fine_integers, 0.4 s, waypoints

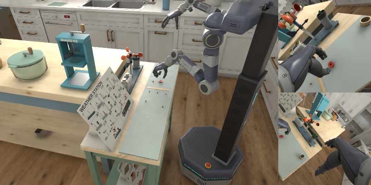R 584 -117 1122, 10 14 -98, 57 80 17, 96, tips 15 -12 123, 21 106 124, 4 106 125, -13 107 122, -28 104 102. L 439 172 864, -1 -1 -100, -95 -32 1, 38, tips 15 -20 124, 24 -74 125, 6 -73 125, -10 -40 66, -22 -39 59. Base. Camera -353 1214 1705, 56 -57 -61, -73 -69 -2
58415,-11652,112154,9311,29328,2549,9600,1495,-1204,12306,2111,10565,12424,395,10633,12532,-1255,10669,12162,-2814,10437,10222,43940,17168,86435,25392,-18254,63,3831,1495,-2019,12421,2368,-7372,12530,596,-7326,12509,-990,-4022,6634,-2162,-3949,5930,0,0,0

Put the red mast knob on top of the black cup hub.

58441,-11620,112142,9312,29328,2544,9600,1492,-1200,12307,2113,10562,12425,393,10631,12533,-1256,10666,12164,-2815,10434,10224,43746,17013,82239,25458,-18357,48,3866,1506,-1990,12425,2366,-7377,12528,596,-7336,12514,-998,-4085,6580,-2141,-3950,5932,4,-10,1
